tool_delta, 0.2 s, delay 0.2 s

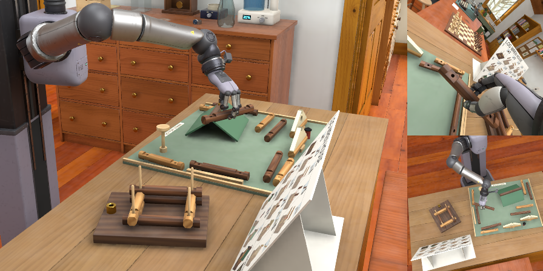R 76 479 1319, 0 100 0, 60 0 -80, 15, tips 12 25 105, 20 53 106, 5 53 105, -8 36 48. Base. Camera 643, 1 38 92, 100 -2 0

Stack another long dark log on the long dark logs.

R381563500500500528485t502513496i499493498m499494498r500499501 B500500500
